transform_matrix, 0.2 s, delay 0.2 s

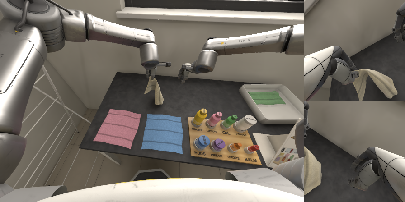R 664 -233 210, 2 17 -99, 100 -7 1, 28, tips 15 29 134, 25 73 135, 6 73 135, -11 74 132. L 669 -46 234, 0 0 -100, -100 4 0, 0, tips 18 -46 132, 18 -62 135, 6 -61 135, -11 -56 132. Base. Head -4 52. Camera 132 -7 693, 61 -4 -79, -7 -100 0
right matrix: 0.065 0.998 0.025 0.664 0.984 -0.068 0.166 -0.233 0.168 0.013 -0.986 0.210; gripper: 0.028; thumb: 0.015 0.029 0.134; index: 0.025 0.073 0.135; middle: 0.006 0.073 0.135; ring: -0.011 0.074 0.132
left matrix: -0.036 -0.999 -0.001 0.669 -0.999 0.036 0.001 -0.046 -0.001 0.001 -1.000 0.234; gripper: 0.000; thumb: 0.018 -0.046 0.132; index: 0.018 -0.062 0.135; middle: 0.006 -0.061 0.135; ring: -0.011 -0.056 0.132
base: 0.000 0.000 0.000
head: -0.069 0.908

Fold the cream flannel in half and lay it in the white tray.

right matrix: 0.125 0.991 0.055 0.654 0.948 -0.135 0.287 -0.234 0.292 0.016 -0.956 0.219; gripper: 0.035; thumb: 0.014 0.026 0.134; index: 0.025 0.076 0.135; middle: 0.007 0.075 0.136; ring: -0.011 0.077 0.131
left matrix: -0.111 -0.994 -0.003 0.675 -0.994 0.111 -0.001 -0.045 0.001 0.003 -1.000 0.254; thumb: 0.021 -0.073 0.118; index: 0.021 -0.041 0.126; middle: 0.006 -0.052 0.131; ring: -0.011 -0.055 0.132
